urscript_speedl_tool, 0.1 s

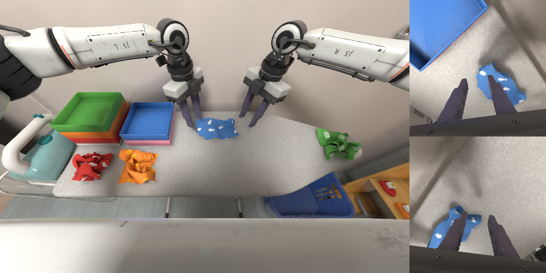R 161 383 350, -13 99 -8, 53 0 -85, 44. L -39 379 344, 13 99 -7, 53 -1 85, 43. Base. Head 0 55. Camera 1342, 0 82 57, 100 0 0

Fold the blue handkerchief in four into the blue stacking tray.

speedl(in_tool([-0.009, 0.002, 0.003, 0.15, -0.06, 0.65]), a=5) # right
rq_move(167) # right
speedl(in_tool([-0.012, 0.006, 0.014, -0.07, -0.04, -0.61]), a=5) # left
rq_move(170) # left
set_base([0.000, 0.000, 0.00])
set_head([0.00, 0.00])
